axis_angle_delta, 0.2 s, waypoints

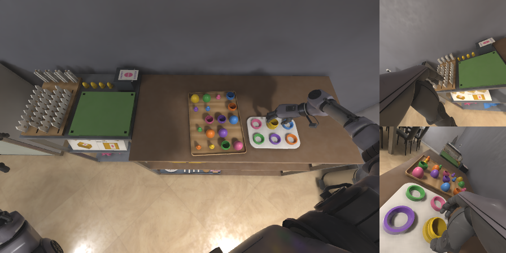R 291 -615 60, 0 0 -100, 70 71 0, 59, tips 15 9 124, 24 84 126, 5 84 125, -11 40 65, -27 37 59. L 594 426 366, 0 0 -100, -100 0 0, 96, tips 15 12 123, 26 -105 124, 5 -106 125, -16 -106 122, -40 -102 103. Camera 210 -28 851, 33 -19 -92, -49 -87 0

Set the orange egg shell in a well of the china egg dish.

right position: 3.2 2.2 2.0; rotation: 0.20 -0.18 0.96 0.5; gripper: 6.0; thumb: 0.0 0.0 0.0; index: 0.0 0.0 0.0; middle: 0.0 0.0 0.0; ring: 0.0 0.0 0.0; little: 0.0 0.0 0.1
left position: 0.0 0.0 0.0
